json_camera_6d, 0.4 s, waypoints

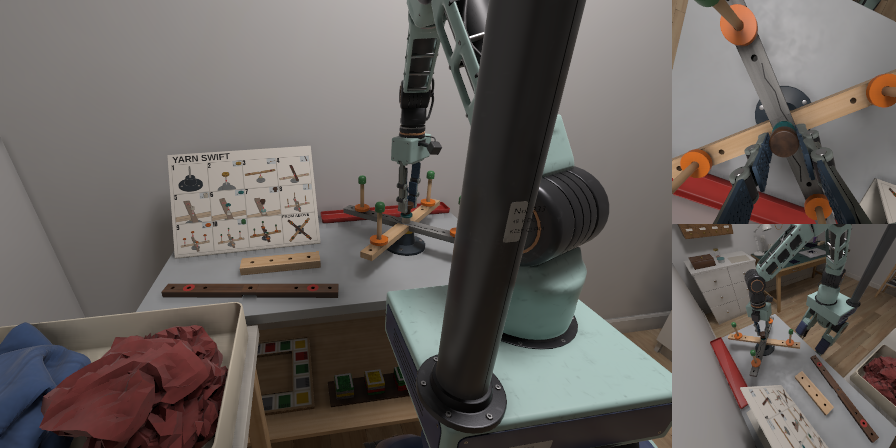R 199 -60 912, 4 90 44, -70 34 -62, 33. Base. Camera 487, -3 -90 -44
{"arm": {"position": [0.199, -0.060, 0.912], "rotation": [0.709, 0.287, -0.644, -0.705, 0.337, -0.625], "gripper": 0.033}, "base": [0.000, 0.000, 0.000]}

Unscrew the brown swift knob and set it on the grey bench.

{"arm": {"position": [0.198, -0.059, 0.911], "rotation": [0.987, -0.096, 0.125, 0.154, 0.423, -0.893], "gripper": 0.024}, "base": [0.000, 0.000, 0.000]}
